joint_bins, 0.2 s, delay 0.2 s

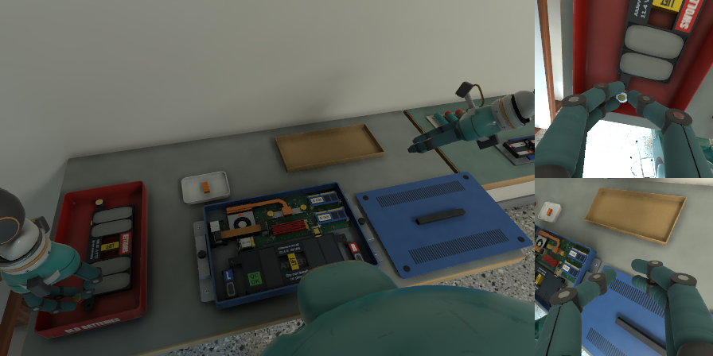R joints 91 104 -99 118 -58 31 -100, 442 -316 141, 42 49 -76, 46 -84 -28, 19, tips 0 -18 145, 12 17 147, -12 17 147. L joints 43 100 -49 128 -90 72 -37, 312 383 61, 0 0 -100, 17 -99 0, 5, tips 0 12 145, 12 -7 146, -12 -12 146. Torso joints 483. Base. Camera 49 127 592, 63 -17 -76, -24 -97 2

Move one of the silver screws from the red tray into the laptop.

128 128 128 128 128 128 128 38 128 128 128 128 128 128 128 128 128 128 128 128 128 128 128 128 0 128 128 128 128 128 128 128 128 128 128 128 128 128
